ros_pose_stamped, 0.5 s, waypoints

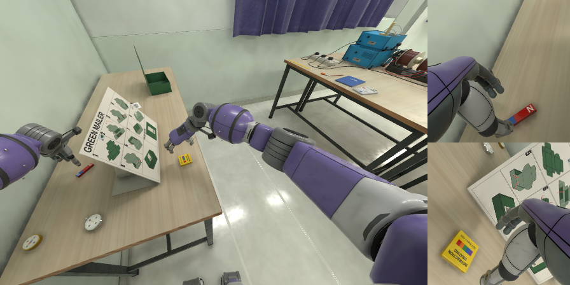R 531 77 89, 33 10 -94, -29 96 0, 78, tips 15 0 125, 24 93 125, 6 93 125, -10 40 66. L 520 528 83, 0 0 -100, -58 -81 0, 48, tips 15 -15 124, 23 -78 126, 7 -78 125, -10 -40 66. Base. Camera 86 -11 572, 68 -9 -73, -14 -99 0
right_pose: {position: {x: 0.5313, y: 0.0767, z: 0.0892}, orientation: {x: -0.145, y: 0.974, z: 0.024, w: 0.172}}
right_gripper: {position: 0.0780}
right_thumb: {thumb_x: 0.0149, thumb_y: 0.0004, thumb_z: 0.1247}
right_index: {index_x: 0.0240, index_y: 0.0933, index_z: 0.1252}
right_middle: {middle_x: 0.0060, middle_y: 0.0934, middle_z: 0.1253}
right_ring: {ring_x: -0.0098, ring_y: 0.0402, ring_z: 0.0658}
left_pose: {position: {x: 0.5198, y: 0.5285, z: 0.0833}, orientation: {x: -0.952, y: 0.305, z: 0.000, w: 0.001}}
left_gripper: {position: 0.0479}
left_thumb: {thumb_x: 0.0149, thumb_y: -0.0153, thumb_z: 0.1245}
left_index: {index_x: 0.0234, index_y: -0.0780, index_z: 0.1257}
left_middle: {middle_x: 0.0067, middle_y: -0.0785, middle_z: 0.1255}
left_ring: {ring_x: -0.0101, ring_y: -0.0402, ring_z: 0.0660}
base: {forward: 0.0000, left: 0.0000, turn_left: 0.000}

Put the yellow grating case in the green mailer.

right_pose: {position: {x: 0.5186, y: 0.0702, z: 0.0254}, orientation: {x: -0.122, y: 0.977, z: 0.042, w: 0.170}}
right_thumb: {thumb_x: 0.0150, thumb_y: 0.0004, thumb_z: 0.1247}
right_index: {index_x: 0.0239, index_y: 0.0934, index_z: 0.1252}
right_middle: {middle_x: 0.0060, middle_y: 0.0936, middle_z: 0.1253}
right_ring: {ring_x: -0.0098, ring_y: 0.0403, ring_z: 0.0651}
left_pose: {position: {x: 0.5224, y: 0.5290, z: 0.0240}, orientation: {x: -0.962, y: 0.272, z: -0.001, w: 0.001}}
left_gripper: {position: 0.0476}
left_thumb: {thumb_x: 0.0150, thumb_y: -0.0156, thumb_z: 0.1244}
left_index: {index_x: 0.0234, index_y: -0.0781, index_z: 0.1257}
left_ring: {ring_x: -0.0100, ring_y: -0.0402, ring_z: 0.0661}
base: {forward: -0.0001, left: -0.0001, turn_left: 0.000}
